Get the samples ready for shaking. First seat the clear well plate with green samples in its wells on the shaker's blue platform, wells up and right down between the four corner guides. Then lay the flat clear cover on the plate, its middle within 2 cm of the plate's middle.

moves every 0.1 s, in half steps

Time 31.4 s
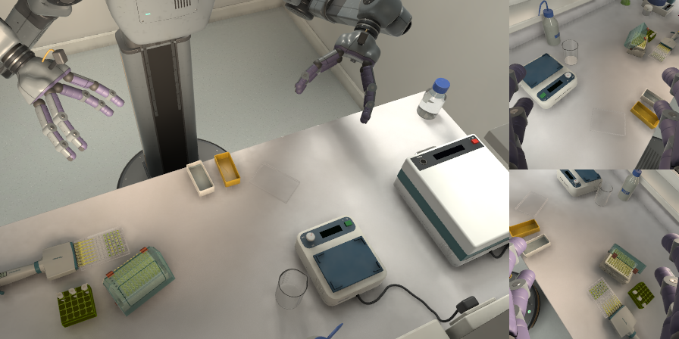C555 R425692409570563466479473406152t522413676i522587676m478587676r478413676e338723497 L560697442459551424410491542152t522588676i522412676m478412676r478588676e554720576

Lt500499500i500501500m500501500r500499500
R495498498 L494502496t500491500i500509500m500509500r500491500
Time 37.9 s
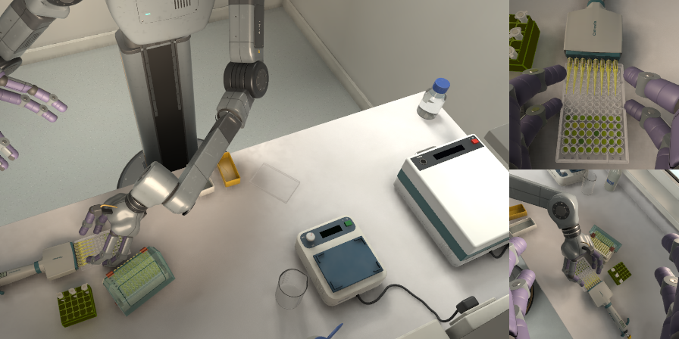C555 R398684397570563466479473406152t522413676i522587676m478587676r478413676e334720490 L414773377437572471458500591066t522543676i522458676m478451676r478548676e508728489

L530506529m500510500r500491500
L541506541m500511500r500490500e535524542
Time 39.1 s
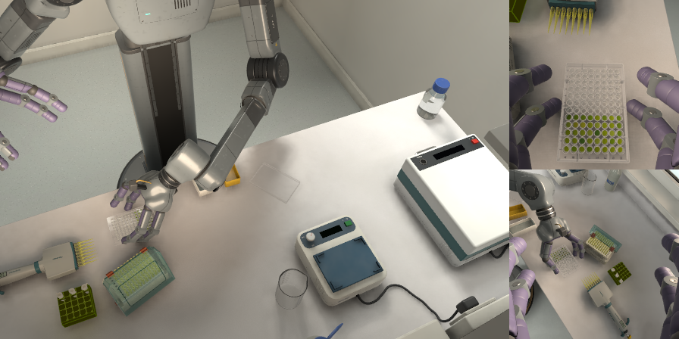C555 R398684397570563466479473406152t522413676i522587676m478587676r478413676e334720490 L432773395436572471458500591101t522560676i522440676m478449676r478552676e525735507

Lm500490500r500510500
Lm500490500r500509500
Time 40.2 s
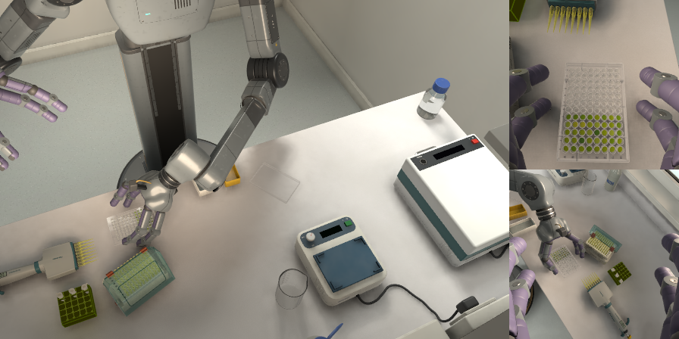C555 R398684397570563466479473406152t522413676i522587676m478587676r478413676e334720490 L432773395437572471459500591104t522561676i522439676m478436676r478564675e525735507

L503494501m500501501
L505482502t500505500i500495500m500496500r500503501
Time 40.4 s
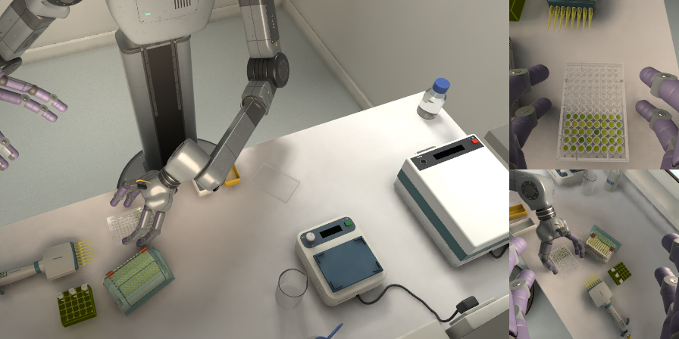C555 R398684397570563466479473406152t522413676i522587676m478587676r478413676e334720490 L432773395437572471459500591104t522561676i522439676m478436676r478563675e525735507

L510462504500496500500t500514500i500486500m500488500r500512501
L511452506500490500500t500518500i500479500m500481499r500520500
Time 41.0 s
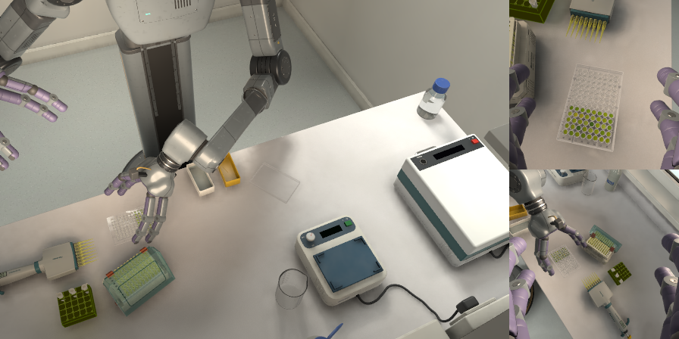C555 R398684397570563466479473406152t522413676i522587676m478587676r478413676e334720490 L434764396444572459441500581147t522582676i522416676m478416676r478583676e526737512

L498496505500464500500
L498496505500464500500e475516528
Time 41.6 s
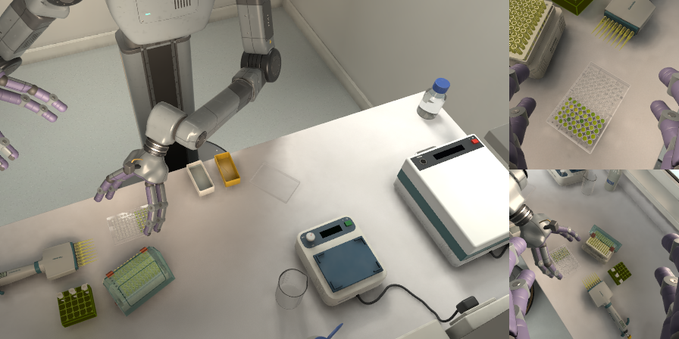C555 R398684397570563466479473406152t522413676i522587676m478587676r478413676e334720490 L434763397463572441415500553149t522584676i522416676m478416676r478584676e519741520

L496494502500480500500e546478459
L498496501500480500500e585452423
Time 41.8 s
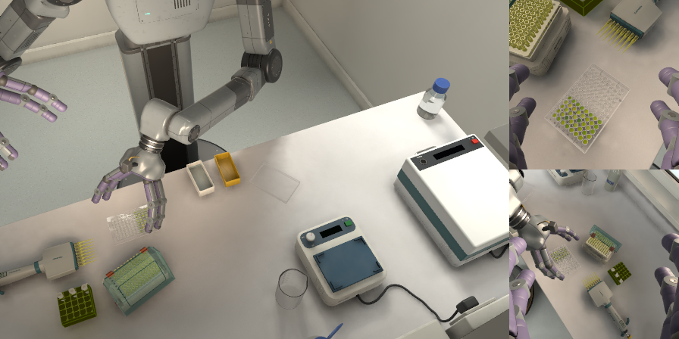C555 R397684397570563466479473406152t522413676i522587676m478587676r478413676e334720490 L433762397468572438411500546149t522584676i522416676m478416676r478584676e523739516

L501500502500480500500e589434408
L501498502503482501500e573426406
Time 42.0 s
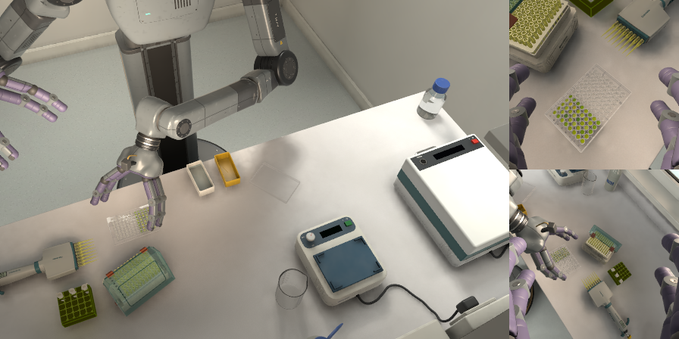C555 R398684397570563466479473406152t522413676i522587676m478587676r478413676e334720490 L433762397473571435408500539149t522584676i522416676m478416676r478584676e533732506

L499498503503482501500e556420407
L499498503502478499500e538414406
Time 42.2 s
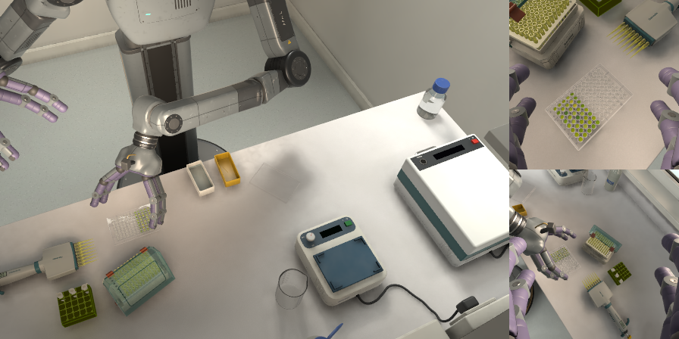C555 R398684397570563466479473406152t522413676i522587676m478587676r478413676e334720490 L433762397478571434405500532149t522584676i522416676m478416676r478584676e539724496

L499498503502474499500e518414408
L499496503503470501500e496422417
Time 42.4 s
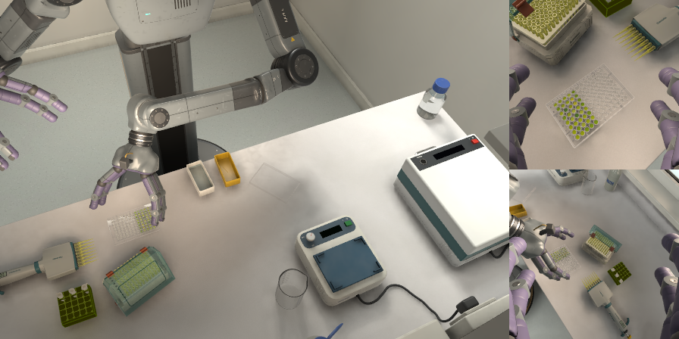C555 R398684397570563466479473406152t522413676i522587676m478587676r478413676e334720490 L433762397483571432403500525149t522584676i522416676m478416676r478584676e541715486

L499496503503466501500e479436429
L496496502502466499500e464452439
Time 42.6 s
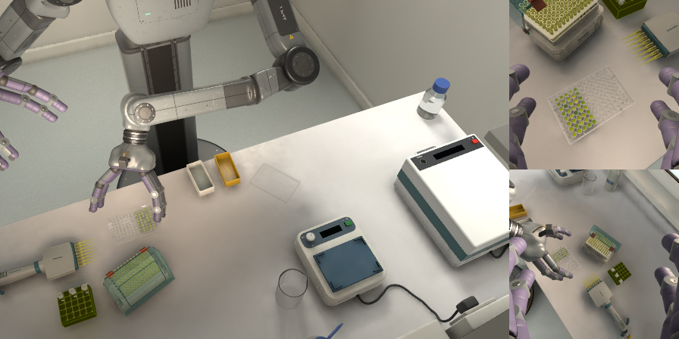C555 R398684397570563466479473406152t522413676i522587676m478587676r478413676e334720490 L434761397491572431401500513149t522584676i522416676m478416676r478584676e539707478

L494496502502466499500e456466451
L495494504502466499500e451476462
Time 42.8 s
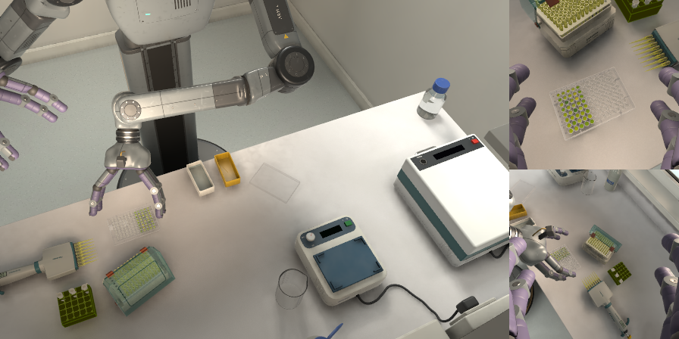C555 R398684397570563466479473406152t522413676i522587676m478587676r478413676e334720490 L434761398502572430400500497149t522584676i522416676m478416676r478584676e535703473

L495494504500466500500e450484469
L496496502500466500500e448490474
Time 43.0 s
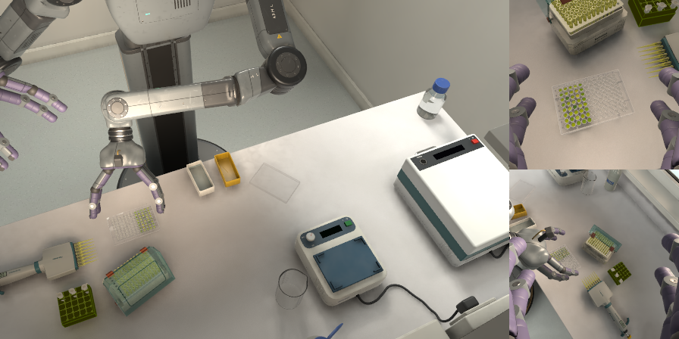C555 R398684397570563466479473406152t522413676i522587676m478587676r478413676e334720490 L433760398511572431401500484149t522584676i522416676m478416676r478584676e529701469

L497502499502466499500e447492477
L501512493502470499500e451486477
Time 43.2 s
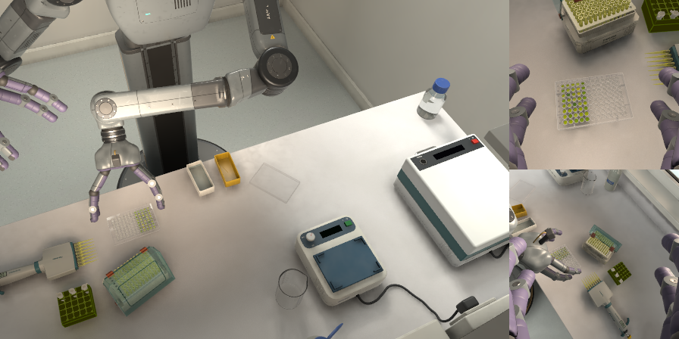C555 R398684397570563466479473406152t522413676i522587676m478587676r478413676e334720490 L433760398518572433403500474149t522584676i522416676m478416676r478584676e523701467

L505526485500474500500e459482480
L507532482500482500500e470484486
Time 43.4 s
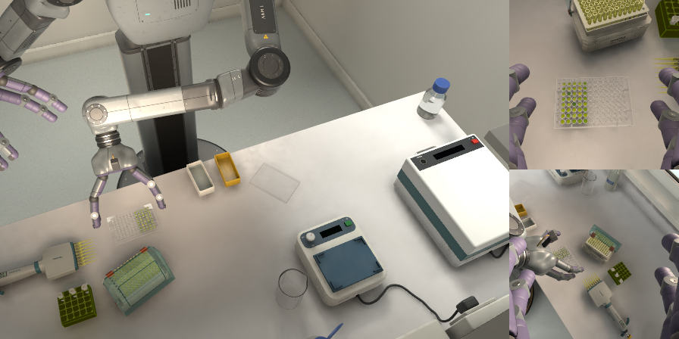C555 R398684397570563466479473406152t522413676i522587676m478587676r478413676e334720490 L434762397525572435407500463149t522584676i522416676m478416676r478584676e519699465

L507528486e485488491
L507516491e498490494
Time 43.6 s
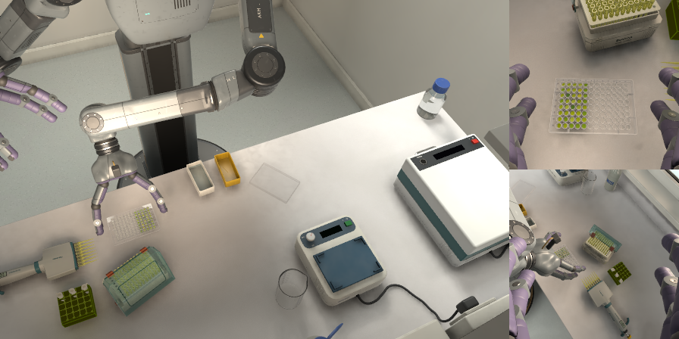C555 R398685397570563466479473406152t522413676i522587676m478587676r478413676e334720490 L435767395529572437409500458149t522584676i522416676m478416676r478584676e517697464

L503506497
hold
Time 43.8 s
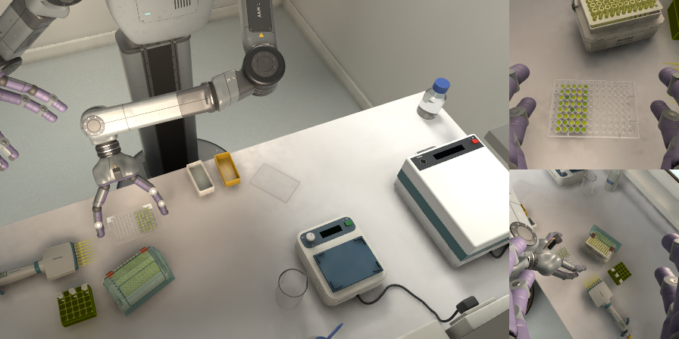C555 R398684397570563466479473406152t522413676i522587676m478587676r478413676e334720490 L435767394529572437409500458149t522584676i522416676m478416676r478584676e517697463

L499500503500500500500
L500500500
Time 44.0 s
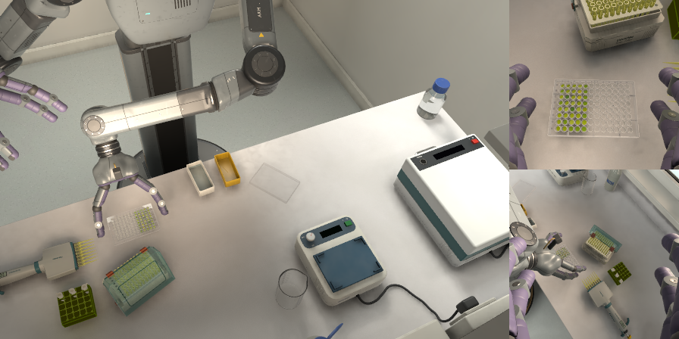C555 R398684397570563466479473406152t522413676i522587676m478587676r478413676e334720490 L435767394529572437409500458149t522584676i522416676m478416676r478584676e517697463

L500504500t500498500i500502500m500502500r500498500
L502508499e498492494
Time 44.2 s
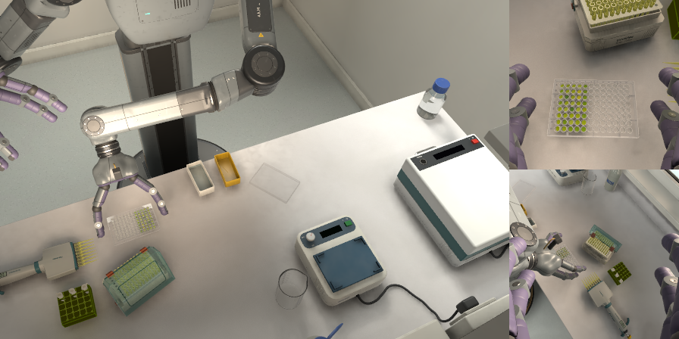C555 R398684397570563466479473406152t522413676i522587676m478587676r478413676e334720490 L435768394529572437409500458148t522583676i522417676m478416676r478583676e517697463

L501516497r500499500e493484490
L500524496e491478489
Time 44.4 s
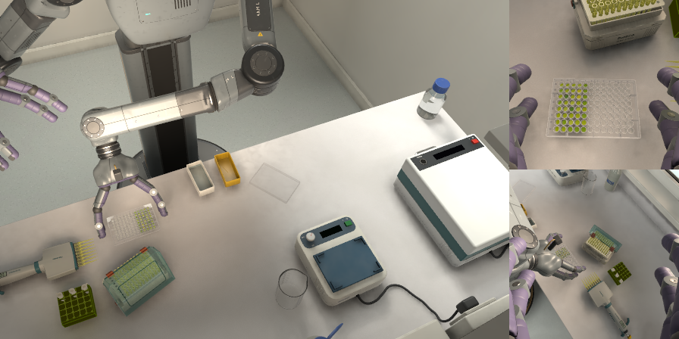C555 R398684397570563466479473406152t522413676i522587676m478587676r478413676e334720490 L435769394529572437409500458145t522582676i522418676m478418676r478582676e516695462

L501524497e491478489
L501518497e492484492
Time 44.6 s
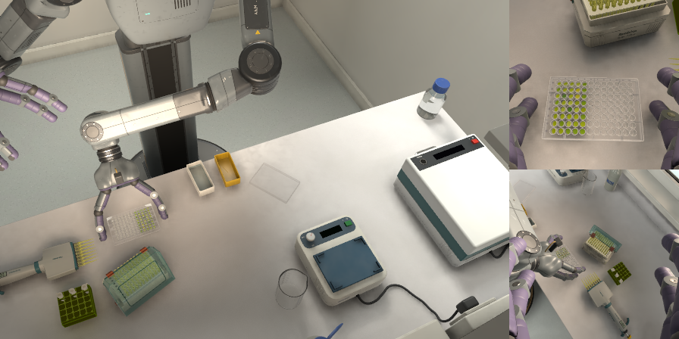C555 R398684397570563466479473406152t522413676i522587676m478587676r478413676e334720490 L435772394529572437409500458145t522582676i522418676m478418676r478582676e515693461

L502512499e496490495
hold
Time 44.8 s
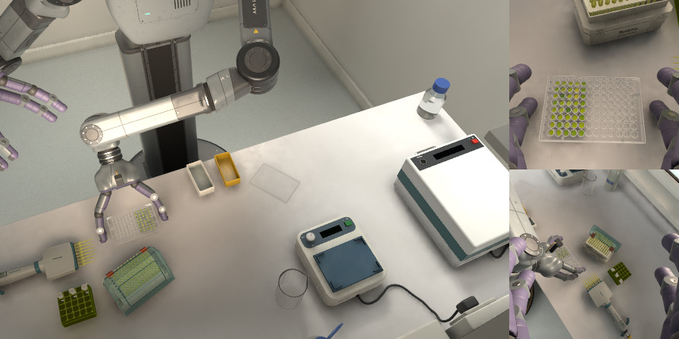C555 R398684397570563466479473406152t522413676i522587676m478587676r478413676e334720490 L435773393529572437409500458145t522582676i522418676m478418676r478582676e514691460

hold
hold
Lt500493500i500508500m500507500r500491501
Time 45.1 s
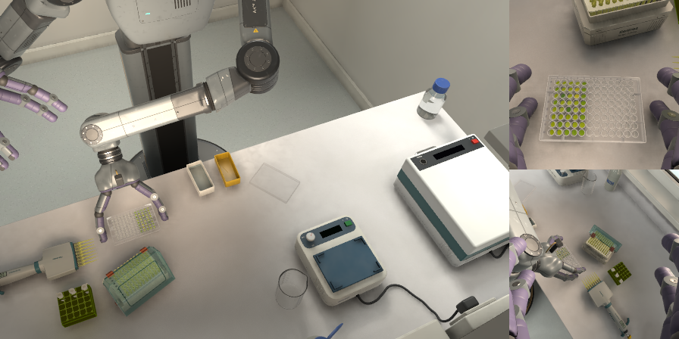C555 R398684397570563466479473406152t522413676i522587676m478587676r478413676e334720490 L435773393529572437409500458145t522582676i522418676m478418676r478582676e514691460

Lt500489500i500511500m500511500r500487501
Lt500490500i500511500m500512500
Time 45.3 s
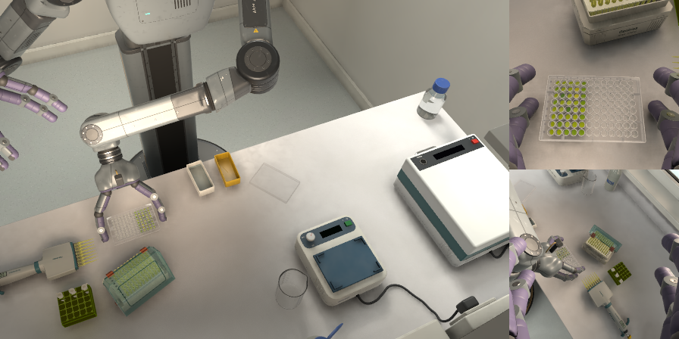C555 R398684397570563466479473406152t522413676i522587676m478587676r478413676e334720490 L435773393529572437409500458136t522578676i522423676m478420676r478580676e514691460

Lt500493499i500511499m500512500r500487500
Lt500496500i500504500m500512500r500489500
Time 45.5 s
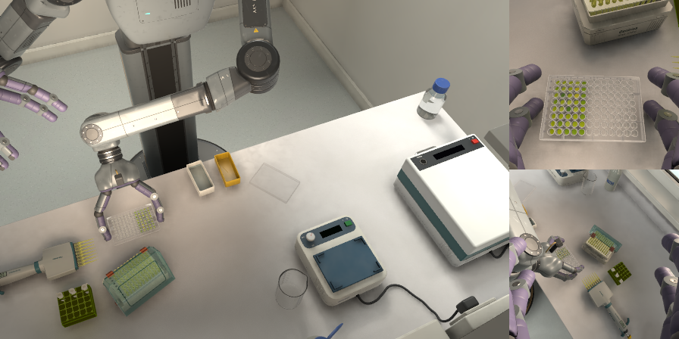C555 R398684397570563466479473406152t522413676i522587676m478587676r478413676e334720490 L435773393529572437409500458122t522571676i522430676m478426676r478574676e514691460

Lt500496500i500505500m500506500r500494500
Lt500499501i500502501m500503501r500497501
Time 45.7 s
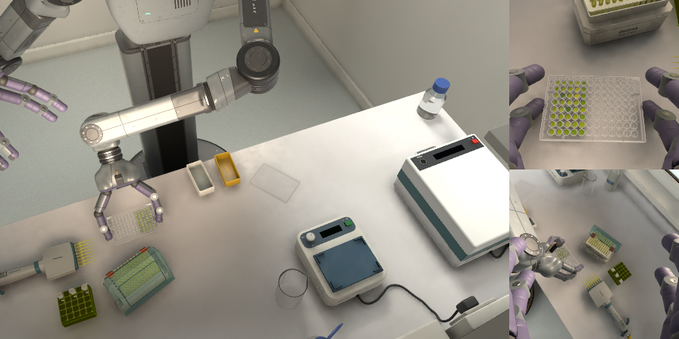C555 R398684397570563466479473406152t522413676i522587676m478587676r478413676e334720490 L435773393529572437409500458115t522568676i522434676m478429675r478570675e514691460

Lt500503501i500508501m500508502r500492502
Lt500498501i500514500m500516502r500484502
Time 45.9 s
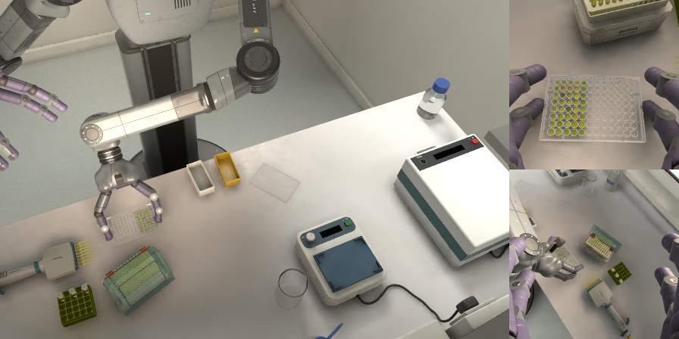C555 R398684397570563466479473406152t522413676i522587676m478587676r478413676e334720490 L435773393529572437409500458112t522568677i522437677m478429675r478570675e514691460

Lt500492501i500520499m500524501r500476501
Lt500491501i500515500m500524502
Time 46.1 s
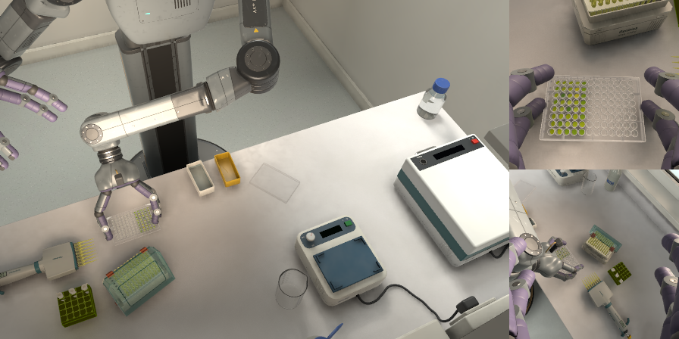C555 R398684397570563466479473406152t522413676i522587676m478587676r478413676e334720490 L435773394529572437409500458098t522565677i522448676m478430675r478569676e514691460

Lr500477501
Lm500522501r500478501
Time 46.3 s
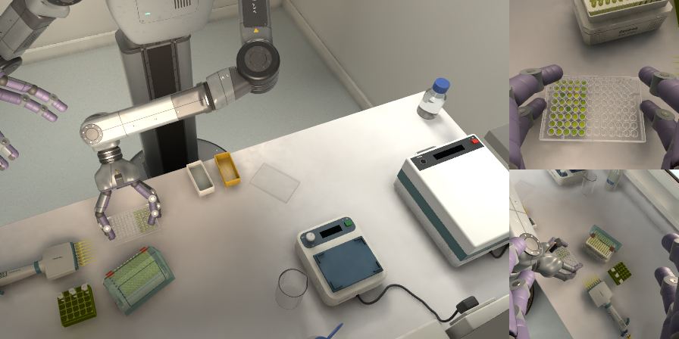C555 R398684397570563466479473406152t522413676i522587676m478587676r478413676e334720490 L435773394529572437409500458086t522560678i522455676m478431676r478569676e514691460

Lt500503498i500481499m500507500r500494500
L502500499m500508500r500493500
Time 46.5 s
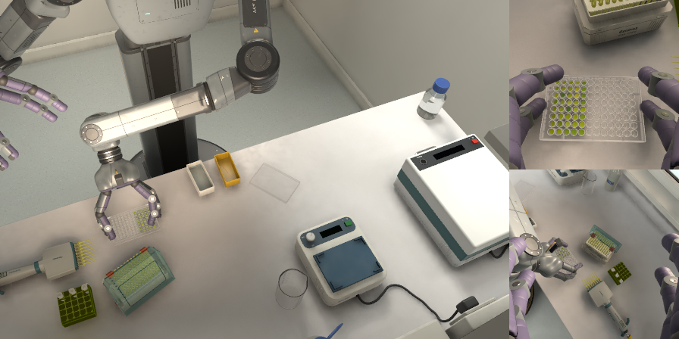C555 R398684397570563466479473406152t522413676i522587676m478587676r478413676e334720490 L435773393529572437409500458089t522560678i522452677m478430675r478569675e514691460

L502492499i500484499m500509500r500491500e500486494
L500474500m500511501r500489501e501466487
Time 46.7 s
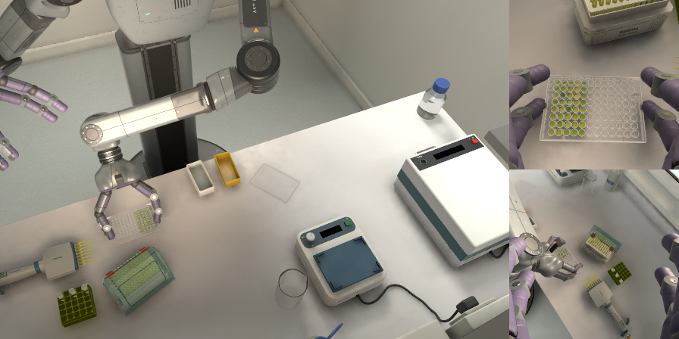C555 R398684397570563466479473406152t522413676i522587676m478587676r478413676e334720490 L436773393529572437409500458104t522563676i522440676m478430675r478570675e514690460

L500456500m500512501r500488501e505458485
L500452500m500513501r500487501
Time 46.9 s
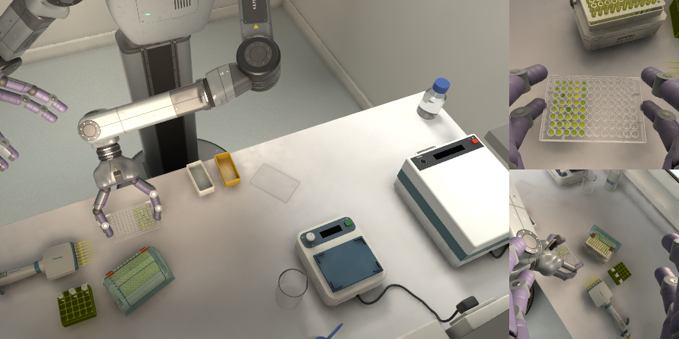C555 R398685396570563466479473406152t522413676i522587676m478587676r478413676e334720490 L436770393529572437409500458107t522563676i522437676m478430675r478570675e515685458

L500462500m500514501r500486501
L501478502m500515502r500485502
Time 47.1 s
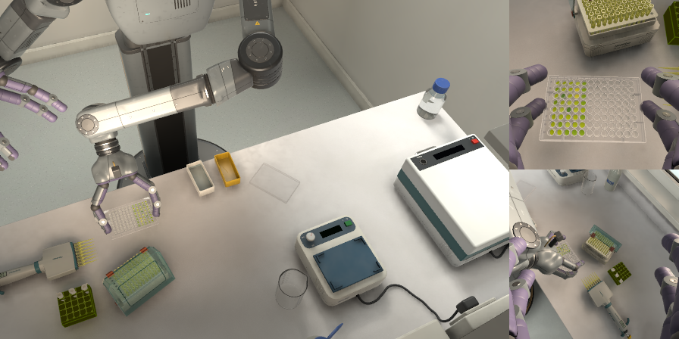C555 R398684397570563466479473406152t522413676i522587676m478587676r478413676e334720490 L435764393529572437409500458107t522563676i522437676m478430675r478569675e515683457

L502492499m500517502r500484502
Lm500518502r500483502
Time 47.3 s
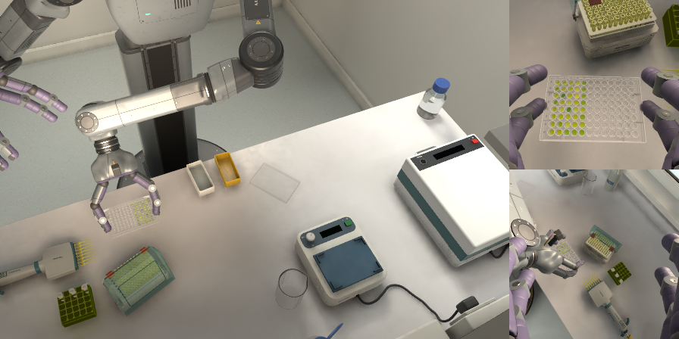C555 R398684397570563466479473406152t522413676i522587676m478587676r478413676e334720490 L436763393529572437409500458107t522563676i522437676m478431675r478569675e516683457

Lm500519501r500482501
Lm500520501r500480501
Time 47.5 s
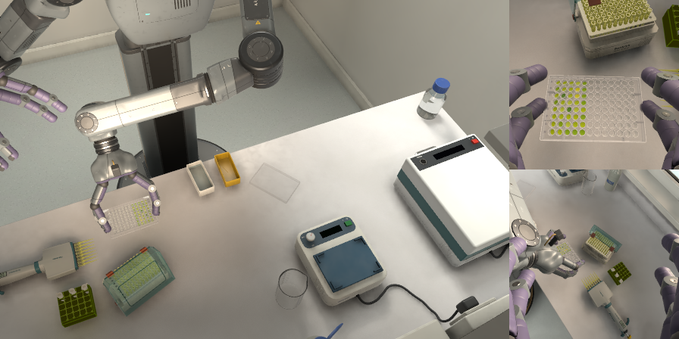C555 R398684397570563466479473406152t522413676i522587676m478587676r478413676e334720490 L435763393529572437409500458107t522563676i522437676m478431675r478570675e515683457

Lr500479501
L507498501m500521501r500478501
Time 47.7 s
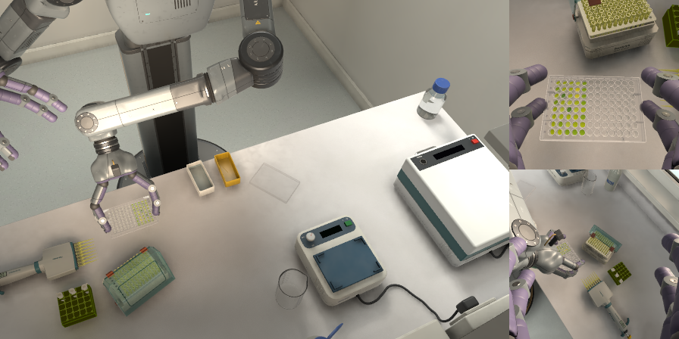C555 R398684397570563466479473406152t522413676i522587676m478587676r478413676e334720490 L436763393529572437409500458107t522563676i522437676m478431675r478569675e515683457

L517494499m500523501r500477501
L536490498r500476501
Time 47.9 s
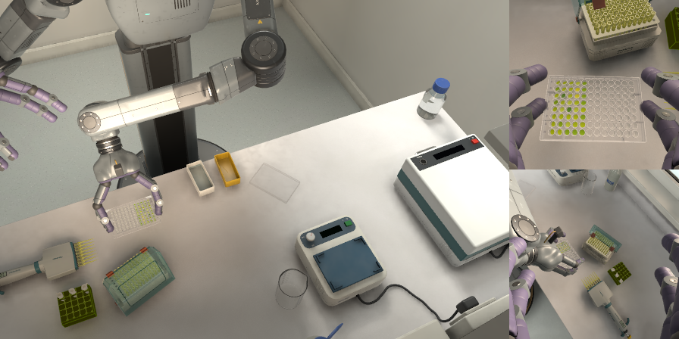C555 R398684397570563466479473406152t522413676i522587676m478587676r478413676e334720490 L438762393529572437409500458107t522563676i522437676m478431675r478569675e517682457

L558484499m500525501r500475501e550462501
L581478496r500474501e564448503
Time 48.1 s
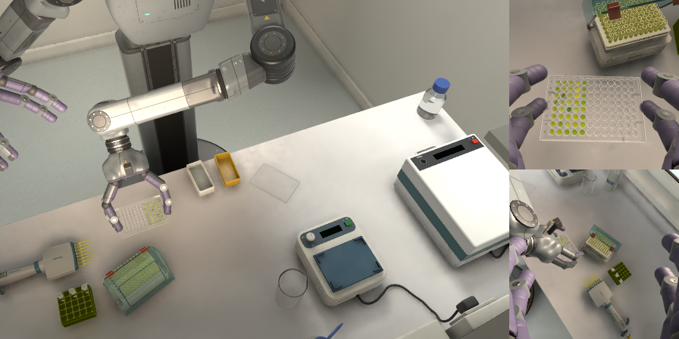C555 R397685397570563466479473406152t522413676i522587676m478587676r478413676e334720490 L443761393529572437409500458107t522563676i522437676m478431675r478569675e522679458

L597472494m500527501r500472501e580452514
L604472493r500471501
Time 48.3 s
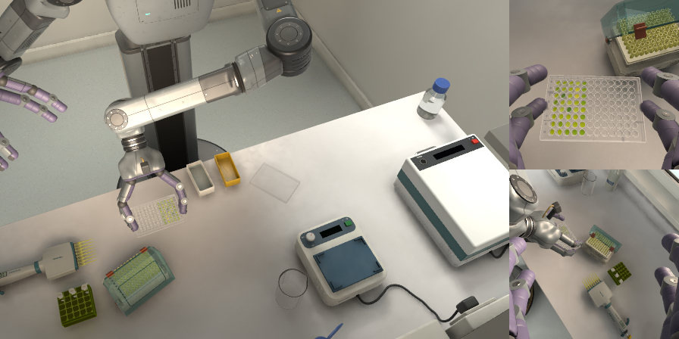C555 R398684397570562466479473406152t522413676i522587676m478587676r478413676e334720490 L456757392529572437409500458107t522563676i522437676m478431675r478569675e531673459

L606472490m500529500
L606472488r500470500
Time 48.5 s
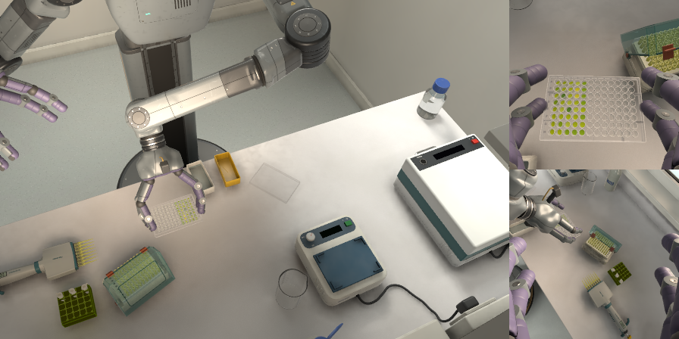C555 R398684397570563466479473406152t522413676i522587676m478587676r478413676e334720490 L468754391529572437409500459107t522563676i522437676m478431675r478569675e541669463

L605472486m500531500r500469500
L606474484m500532500r500468500
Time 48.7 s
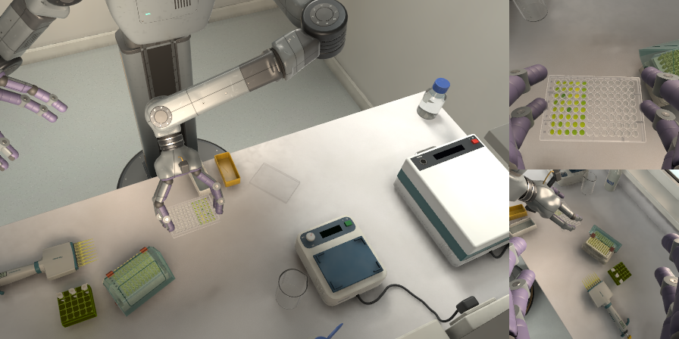C555 R398684397570563466479473406152t522413676i522587676m478587676r478413676e334720490 L480751389529572437409500459107t522563676i522437676m478431675r478569675e550665467

L605476482r500467500
L604478480m500533500r500466500
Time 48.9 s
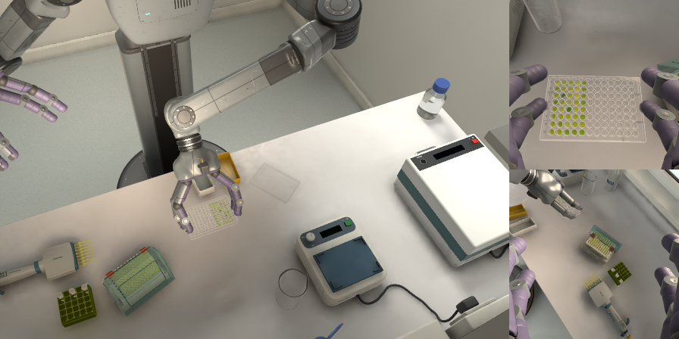C555 R398684397570563466479473406152t522413676i522587676m478587676r478413676e334720490 L491748387529572437409500458107t522563676i522437676m478431675r478569675e559662473

L604480480m500534500r500465499
L605480477m500535499r500464499
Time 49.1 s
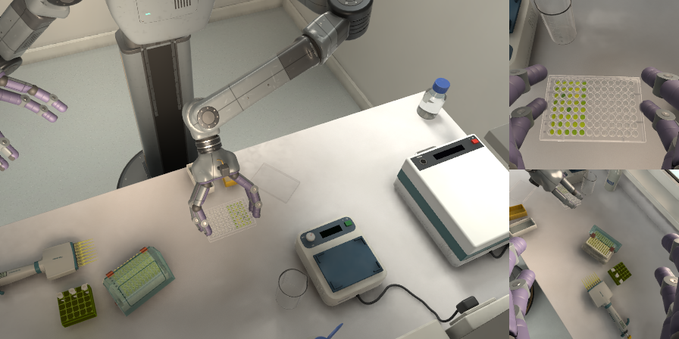C555 R398684397570563466479473406152t522413676i522587676m478587676r478413676e334720490 L503746385529572437409500458107t522563676i522437676m478431675r478569675e565660479

L605482475m500536499r500463499
L607484475m500537499r500462499
